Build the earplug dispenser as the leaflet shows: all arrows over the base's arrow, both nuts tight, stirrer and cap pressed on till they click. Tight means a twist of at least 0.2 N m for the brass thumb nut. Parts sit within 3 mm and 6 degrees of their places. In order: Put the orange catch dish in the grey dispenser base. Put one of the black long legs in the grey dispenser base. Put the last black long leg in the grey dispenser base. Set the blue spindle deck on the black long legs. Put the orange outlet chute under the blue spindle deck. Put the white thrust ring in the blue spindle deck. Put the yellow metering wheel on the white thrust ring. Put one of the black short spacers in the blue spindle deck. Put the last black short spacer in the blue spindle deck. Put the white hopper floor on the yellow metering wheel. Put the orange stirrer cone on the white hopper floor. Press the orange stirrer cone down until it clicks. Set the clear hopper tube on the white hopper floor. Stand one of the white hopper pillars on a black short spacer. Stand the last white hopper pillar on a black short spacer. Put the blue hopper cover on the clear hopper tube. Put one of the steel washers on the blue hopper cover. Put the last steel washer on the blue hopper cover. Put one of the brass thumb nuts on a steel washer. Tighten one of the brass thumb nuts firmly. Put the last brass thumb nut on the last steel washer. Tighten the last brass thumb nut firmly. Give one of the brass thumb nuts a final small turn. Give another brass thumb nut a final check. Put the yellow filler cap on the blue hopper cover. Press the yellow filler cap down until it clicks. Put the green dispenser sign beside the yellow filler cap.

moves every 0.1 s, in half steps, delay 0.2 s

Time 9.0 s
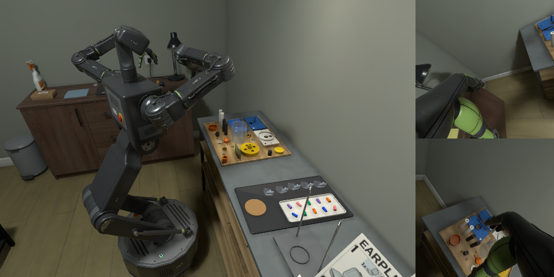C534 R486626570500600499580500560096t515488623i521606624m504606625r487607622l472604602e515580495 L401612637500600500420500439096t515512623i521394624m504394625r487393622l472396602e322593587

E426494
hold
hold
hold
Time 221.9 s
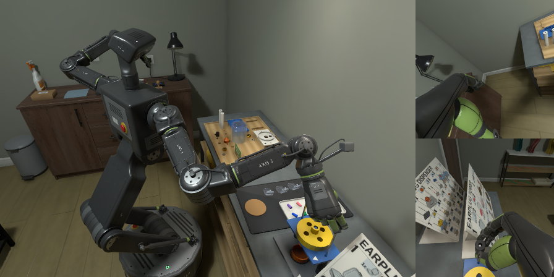C534 R585643351550586498485507401013t515530624i524558626m506558626r490543556l478541551e491622369 L393612617500600500427500432096t515512623i521394624m504394625r487393622l472396602e321595560

R500572502t502514496
R500578502e492518499
R500574502
R500562502
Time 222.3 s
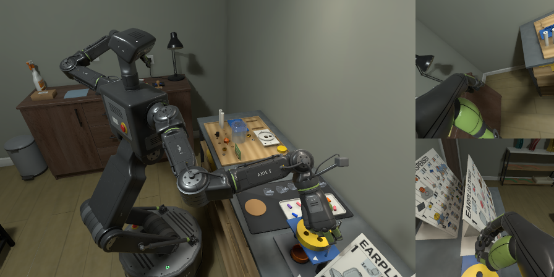C534 R585658351550586498485507401013t515529624i524558626m506558626r490543556l478541551e489624368 L393612617500600500427500432096t515512623i521394624m504394625r487393622l472396602e321595560

R498550502
R498536502
R500522502
R500510502
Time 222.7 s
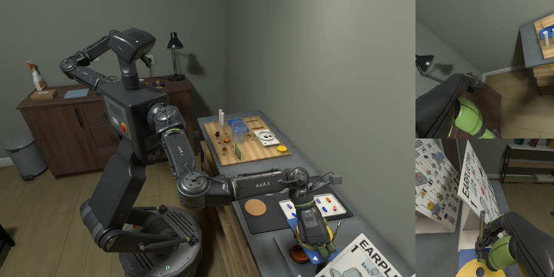C534 R585671351551586498485507401013t514530624i524558626m506558626r490543556l478541551e488626368 L393612617500600500427500432096t515512623i521394624m504394625r487393622l472396602e321595560

hold
hold
Rt501510498i499491497
Rt500503499i500497499m500499500
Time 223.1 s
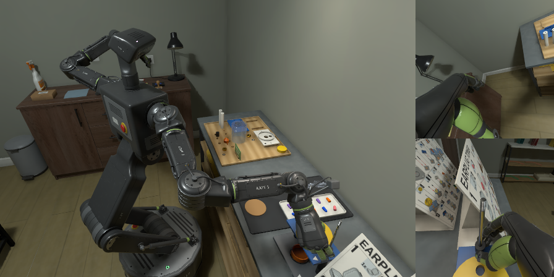C534 R585673351551586499485507401013t515530624i524558626m506558626r490543556l478541551e488626368 L393612617500600500427500432096t515512623i521394624m504394625r487393622l472396602e321595560

Rt500499500i500501500m500501500
R500498502t500497500i499504500m500503500
Rt500495500i500505500m500506500
Rt500491500i500513499m500512500r500500503l500499502
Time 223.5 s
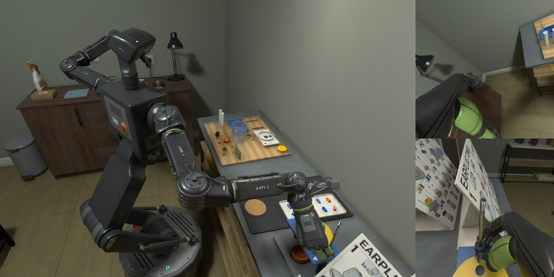C534 R585673351550586499485507401017t515528624i524560626m506559626r490543556l478541551e488626368 L393612617500600500427500432096t515512623i521394624m504394625r487393622l472396602e321595560

Rt500491500i500509500m500510500r500499504l500498505
Rt501493500r500498507l500499504
Ri500501500r500499504
Rt500501500r500501503l501500502
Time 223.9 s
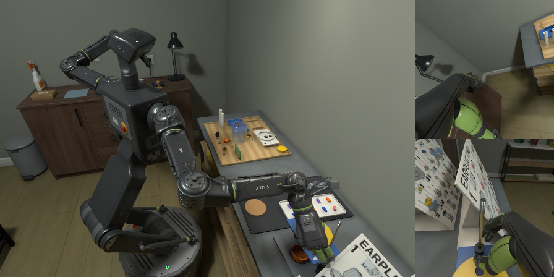C534 R585673351550586499485507401036t515519624i524570626m506570626r490541560l478540555e488626368 L393612617500600500427500432096t515512623i521394624m504394625r487393622l472396602e321595560

Rt500505500m501500500r500500502
Rt500506500r500500502
R500498502l500500502
R492492501r500500502
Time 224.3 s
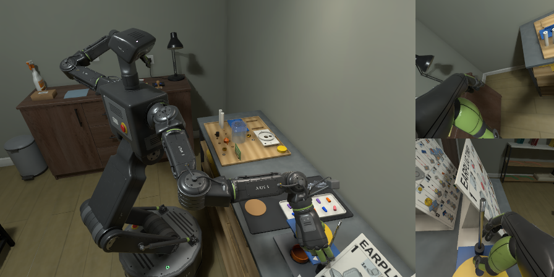C534 R585673351550586498485507401034t515521624i524570626m506570626r490541564l479540557e488626368 L393612617500600500427500432096t515512623i521394624m504394625r487393622l472396602e321595560

R482482501l500500502
R470472502r500499501
R462466503
R462468503
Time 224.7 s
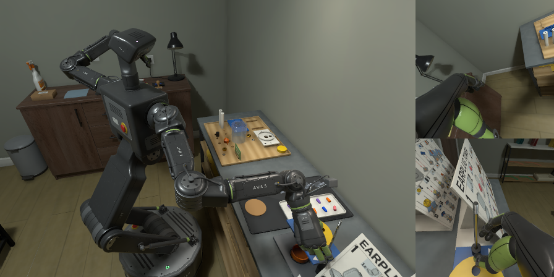C534 R581670351550586498485507401032t515523624i524570626m507570626r490541566l478539559e484626367 L393612617500600500427500432096t515512623i521394624m504394625r487393622l472396602e321595560

R468472504
R482484503
R496494503
hold
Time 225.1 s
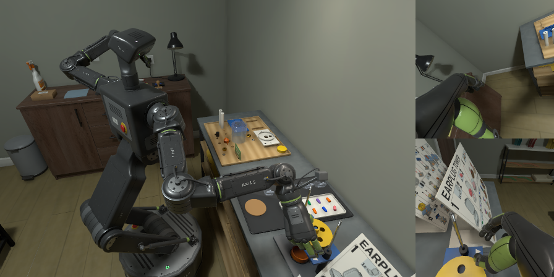C534 R574664352551586498485507401032t515523624i524570626m507570626r490540566l478539559e478626366 L393612617500600500427500432096t515512623i521394624m504394625r487393622l472396602e321595560

hold
hold
hold
R497494515t500498500i500502500m500502500
R493488530
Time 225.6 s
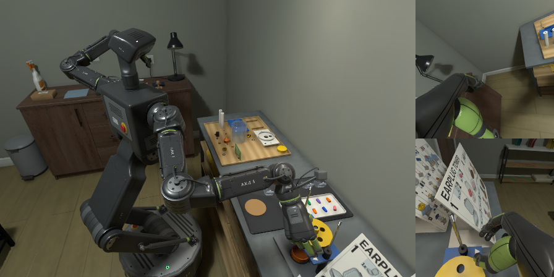C534 R574664352550586499485507401032t515523624i524570626m507570626r490540566l478539559e478626366 L393612617500600500427500432096t515512623i521394624m504394625r487393622l472396602e321595560

R490480545
R488476555e502504502
R485474572500498500500
R484474586500496500500
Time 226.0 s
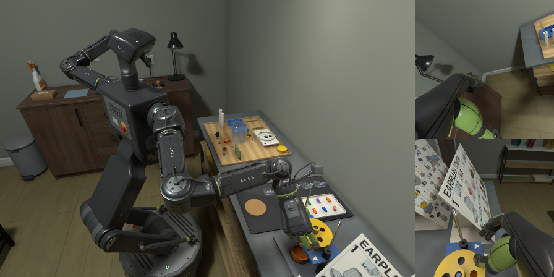C534 R572662358550586498485507401035t515522624i524572626m507572626r490540566l478539559e478626366 L393612617500600500427500432096t515512623i521394624m504394625r487393622l472396602e321594560

R482482599500492502500
R483492605500488502500
R485508606498482502500
R487522606498476500500e526500507
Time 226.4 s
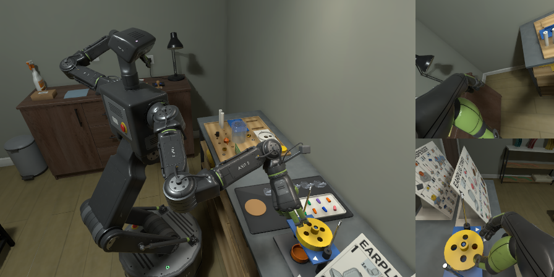C534 R568657377551586500489507401036t515522624i524572626m507572626r490540566l478539559e482625366 L393612617500600500427500432096t515512623i521394624m504394625r487393622l472396602e321594560

R489536606498472500500e526502507
R493542603496468503500
R494542601496468503500
R494544599498468500500
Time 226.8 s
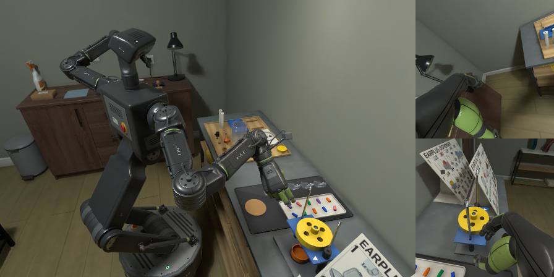C534 R565663400550586508507505400036t515522624i524572626m507572626r490540566l478539559e488624368 L393612617500600500427500432096t515512623i521394624m504394625r487393622l472396602e321594560

R494544599498468500500
R492544599496470503500
R492542599498470502500
R494542599498468500500
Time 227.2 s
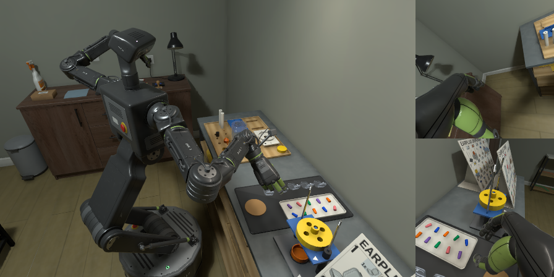C534 R564673422546587517530502405036t515522624i524572626m507572626r490540566l478539559e501620373 L393612617500600500427500432096t515512623i521394624m504394625r487393622l472396602e321594560

R492540599496468501500
R488536600496468501500
R482528599496466503500
R472520601496464503500e559500568 Le500500500
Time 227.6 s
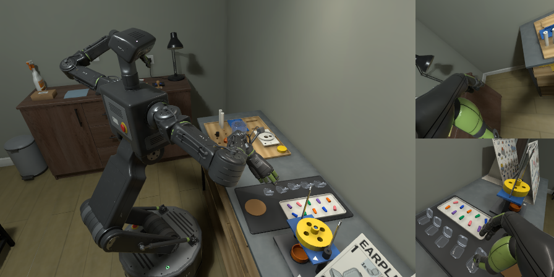C534 R561683446540588525554500416036t515522624i524572626m507572626r490540566l478539559e518615386 L393612617500600500427500432096t515512623i521394624m504394625r487393622l472396602e321594560

R463510598498466500500e549510566
R455504598498466500500e547510565
R455496596496464503500e542504572
R453494596496464503500e539504576
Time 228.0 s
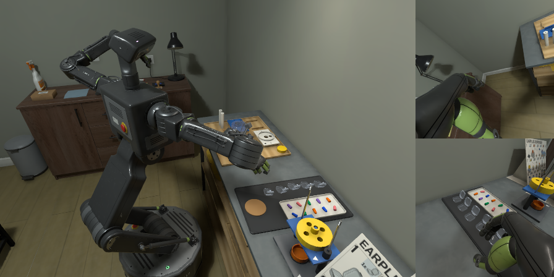C534 R554686465533589532571499430036t515522624i524572626m507572626r490540566l478539559e531616401 L393612617500600500427500432096t515512623i521394624m504394625r487393622l472396602e321594560

R453494596496464501500e537502579
R451494597496464501500e533502588
R452492594496464501500e526502585
R452494594498464500500e520498586
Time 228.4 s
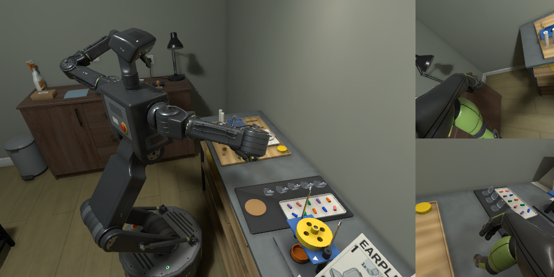C534 R544685486523590536588497452036t515522624i524572626m507572626r490540566l478539559e539616419 L393612617500600500427500432096t515512623i521394624m504394625r487393622l472396602e321594560

R452494594498464502500
R453494596496464503500
R452494594496464501500e505498582
R454492594496464501500e499490584
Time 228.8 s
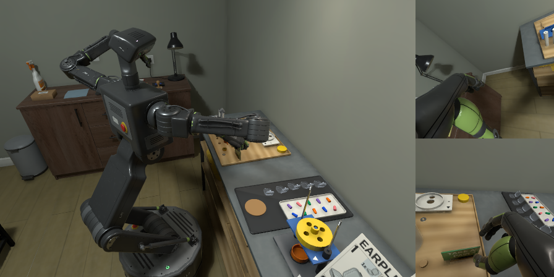C534 R533684507512591539597498477036t515522624i524572626m507572626r490540566l478539559e542617437 L393613617500600500427500432096t515512623i521394624m504394625r487393622l472396602e321594560

R455492596496464501500e495488582
R453492596498464502500e490492577
R452494592498464502500e487492572
R454492594498464500500e485490570
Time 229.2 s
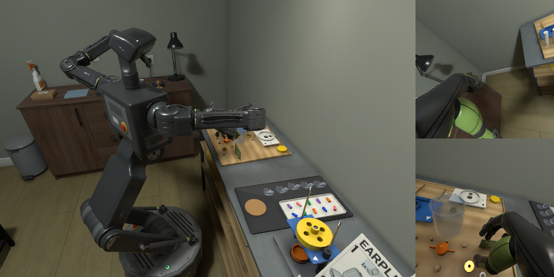C534 R522683528501593537600498503036t515522624i524572626m507572626r490540566l478539559e541615455 L393613617500600500427500432096t515512623i521394624m504394625r487393622l472396602e321595560

R454494594496464501500e480496569
R456496594496466501500e478496567
R465508586498468502500e476500559
R477524573498472502500
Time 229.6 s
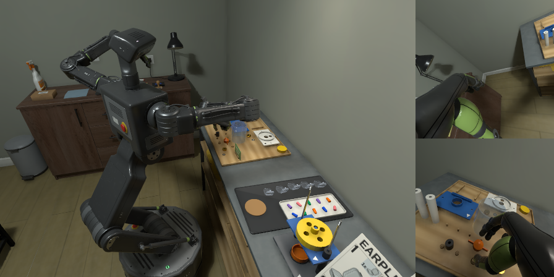C534 R511682552490594532594499533036t515522624i524572626m507572626r490540566l478539559e537613471 L393613618500600500427500432096t515512623i521394624m504394625r487393622l472396602e321594560

R495536552500480500500
R511544526500490500500
R518538509
R514528499
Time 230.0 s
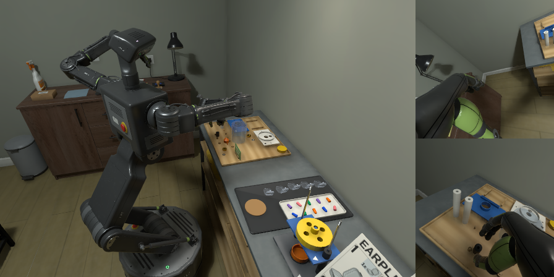C534 R508688564484594529588500547036t515522624i524572626m507572626r490540566l478539559e534617478 L393613618500600500427500432096t515512623i521394624m504394625r487393622l472396602e321594560

R507514497502500500500
R504504497
R502498498
hold
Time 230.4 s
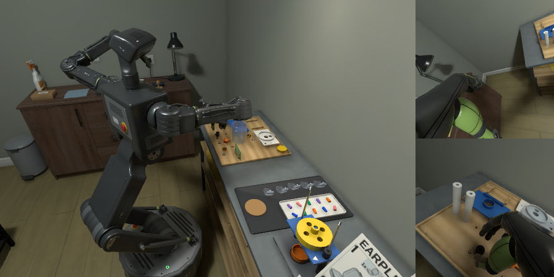C534 R510694564484594529588500547036t515522624i524572626m507572626r490540566l478539559e534620477 L394613617500600500427500432096t515512623i521394624m504394625r487393622l472396602e321594560

hold
hold
R499498496
R499498494
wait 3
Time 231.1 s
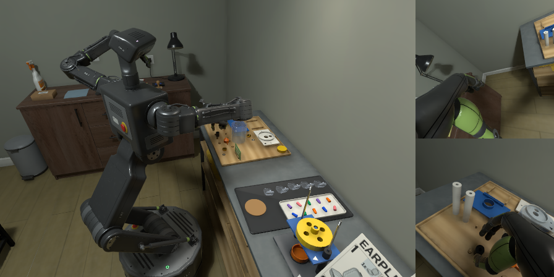C534 R510694564484594530588500547036t515522624i524572626m507572626r490540566l478539559e534620477 L393613618500600500427500432096t515512623i521394624m504394625r487393622l472396602e321594560

R501508496
R501518496e497506505
R502528498
R500530498
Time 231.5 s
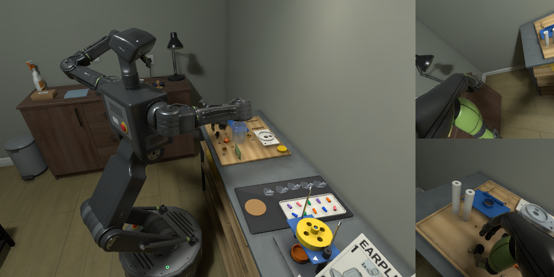C534 R510696564484594529588500547036t515522624i524572626m507572626r490540566l478539559e534621477 L393613617500600500427500432096t515512623i521394624m504394625r487393622l472396602e321594560

R499526496
R500516498
R500508498
hold
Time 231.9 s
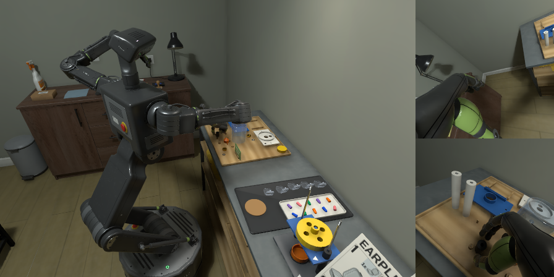C534 R510701564484594529588500547036t515522624i524572626m507572626r490540566l478539559e533624478 L393613618500600500427500432096t515512623i521394624m504394625r487393622l472396602e321594560

hold
Rt500506500i500494500m500494500
hold
Ri500494500m500494500
Rt500505500i500494500m500494500
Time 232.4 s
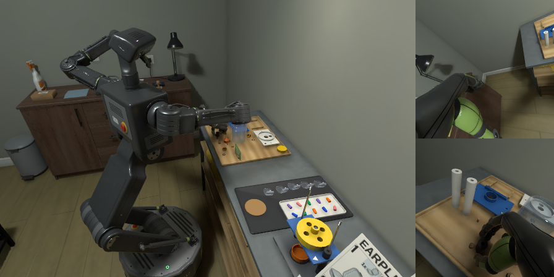C534 R510702564484594530588500547026t515526624i524567626m507567626r490540566l478539559e533625478 L393613618500600500427500432096t515512623i521394624m504394625r487393622l472396602e321594560

Rt500504500i500494500m500494500
Rt500504500i500494500m500494500
Rt500504500i500494500m500494500
Rt500501499i500497499m500498499
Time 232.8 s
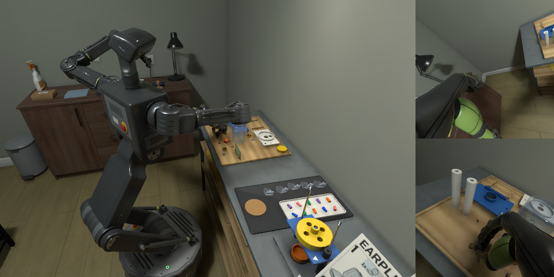C534 R510702564484594530588500547017t516529625i524562626m507562626r490540566l478539559e533625478 L393613618500600500427500432096t515512623i521394624m504394625r487393622l472396602e321594560

Rt500507498i499497499m499497498
Rt501513496i498496498m499495497r500500497l501500498
Rt501517495i498494498m499493497
Rr500500497l501500497
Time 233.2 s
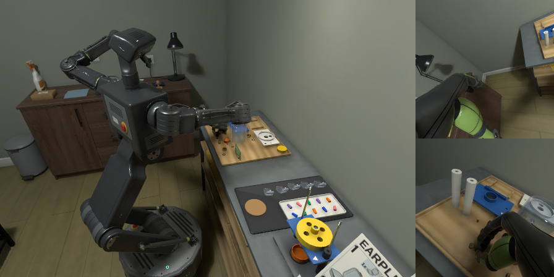C534 R510702564484594530588500547015t515530624i524560626m506560625r490540565l478539559e533625478 L393613618500600500427500432096t515512623i521394624m504394625r487393622l472396602e321594560

Rt501512497r500500497
Rt500509498i500495499m500495498l501500498
Rr500500497l500500498
Rr500500497l500500498
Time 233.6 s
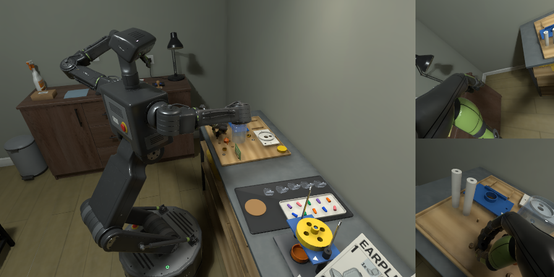C534 R510702564484594530588500547015t515531624i524560626m506561625r490540561l479540556e533625478 L393613618500600500427500432096t515512623i521394624m504394625r487393622l472396602e321594560

R500488498t501510497i499495498l500500498
R502474498r500501497l500501498
R502458500e504468501
R502444498
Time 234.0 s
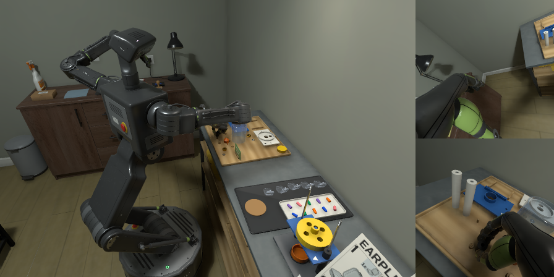C534 R510699564484594530588500547014t515531624i524559625m506561626r490540559l479540553e533623477 L393613618500600500427500432096t515512623i521394624m504394625r487393622l472396602e321594560

R503428495r500501499l500501498
R506416489
R515410473e517440462
R524410455t501511497r499501499e520436445
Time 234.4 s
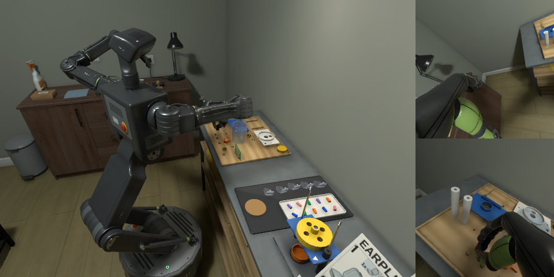C534 R511685563484594530588500547014t515531624i524559625m506561626r490541557l478541551e536614475 L393613618500600500427500432096t515512623i521394624m504394625r487393622l472396602e321594560

R535424435e523448425
R542442421t501513496i499495498m500494497r500501499e523462406
R549460412t501514496i499494498m500493497e519476395
R550472407e512484390
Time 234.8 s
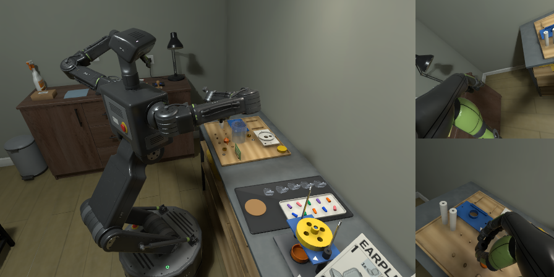C534 R520668548484594530588500547014t515531624i524559625m506561625r490542556l478541551e540603459 L394613617500600500427500432096t515512623i521394624m504394625r487393622l472396602e321594560

R550476405r500501500e505492383
R550476407t501512497e496496381
R550478405t501510498i499496499m499495498e486500379
R552476405
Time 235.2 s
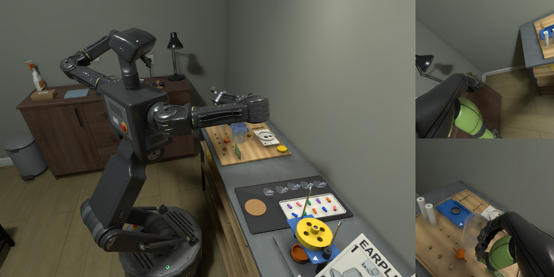C534 R529664531484594530588500547014t515531624i524559625m507561625r490543556l478541551e541601434 L393613617500600500427500432096t515512623i521394624m504394625r487393622l472396602e321594560

R552476405
R552476405t501510497
R552478405
R552478407
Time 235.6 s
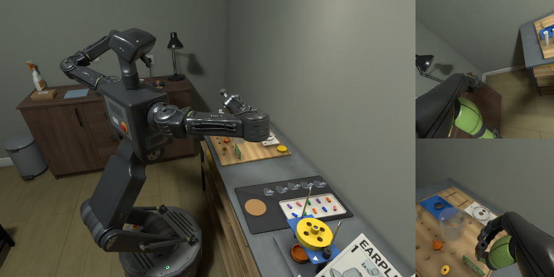C534 R540659510484594530588500547014t515531624i524560625m506561625r490543556l478541551e534604408 L393612617500600500427500432096t515512623i521394624m504394625r487393622l472396602e321594560

R552478407
R550478407
R550478405498498500500
R546476406
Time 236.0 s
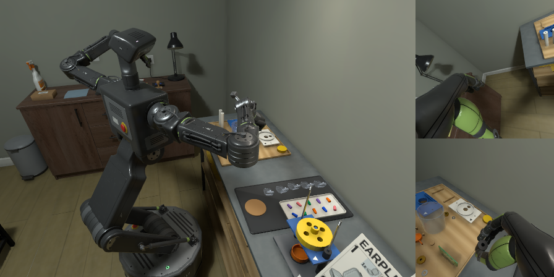C534 R551654490484594530588500547014t515531624i524560626m506561625r490543556l478541551e521612388 L393612617500600500427500432096t515512623i521394624m504394625r487393622l472396602e321594560

R543476404e445540455
R539476403
R533476402
R530476399
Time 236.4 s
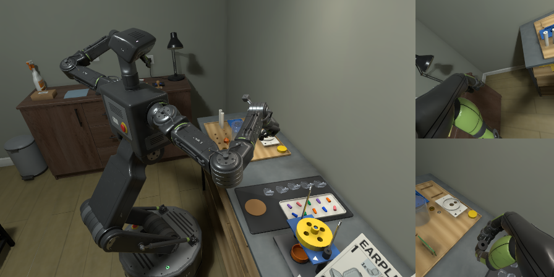C534 R560649469483594530588501548014t515531624i524560626m506561625r490543556l478541551e509620378 L393612617500600500427500432096t515512623i521394624m504394625r487393622l472396602e321594560

R526476398e460532481
R524476398t501511497i499494498m500494498
R524476400
R524476400t501512497
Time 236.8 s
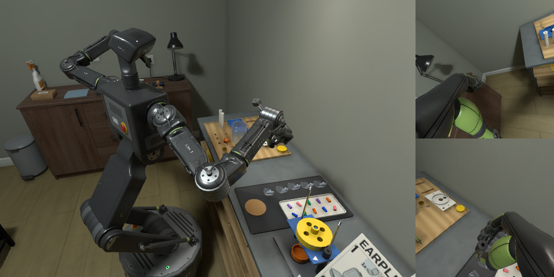C534 R565643447484594530588500548014t515531624i524560625m506561625r490543556l478541551e500626373 L393612617500600500427500432096t515512623i521394624m504394625r487393622l472396602e321594560

R522474400t501513496i498493498m500493497e487512496
R522474400t501514496m500492497e494510499
R524474400e500502500
R524476400e506492501
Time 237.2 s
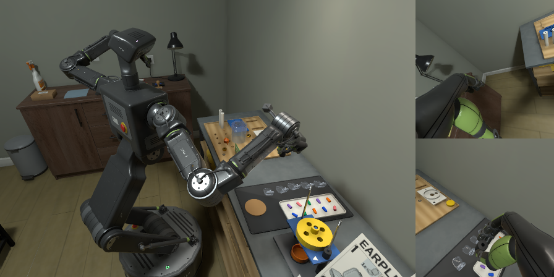C534 R571637422483594530588500548014t515531624i523559626m506561626r490543556l478541551e496629372 L393612617500600500427500432096t515512623i521394624m504394625r487393622l472396602e321594560

R523476402e513488504
R523476404e518486507
R522478410
R522482419
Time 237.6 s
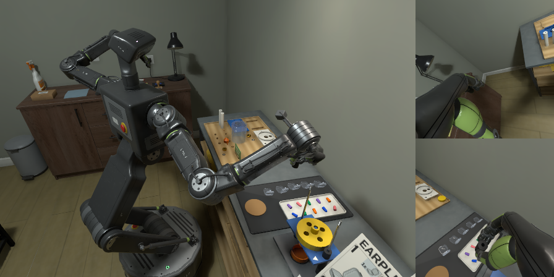C534 R575633403483594530588500548014t515531624i523559626m506561626r490543556l478541551e499627373 L393612617500600500427500432096t515512623i521394624m504394625r487393622l472396602e321594560

R518488432
R514494446
R511504463
R509508480
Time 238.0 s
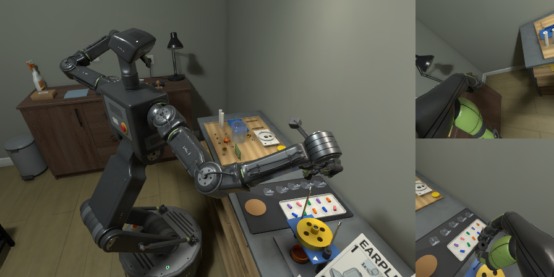C534 R578630387483594530588501548014t515531624i523559626m506561626r490543556l478541551e503622375 L393612617500600500427500432096t515512623i521394624m504394625r487393622l472396602e321594560

R505506493t500509497i500495498m500495497
hold
hold
Rt501510498
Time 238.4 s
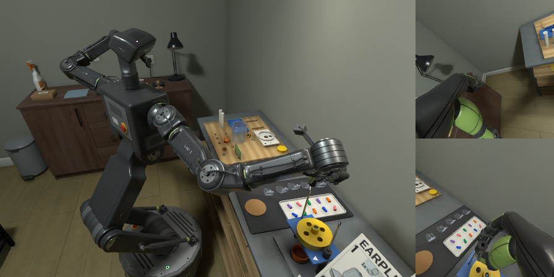C534 R579632384483594529588501548014t515530624i524559625m507561625r490543556l478541551e504621375 L393612617500600500427500432096t515512623i521394624m504394625r487393622l472396602e321594560

hold
hold
R501500504
R501500508
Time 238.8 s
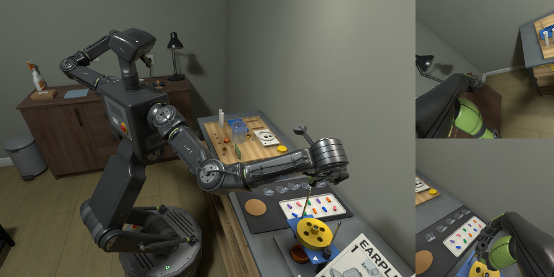C534 R579632384483594529588501548014t514530624i524559625m507561625r490543556l478541551e504621375 L393612617500600500427500432096t515512623i521394624m504394625r487393622l472396602e321594560

hold
hold
hold
R501500504t502511497m500495499
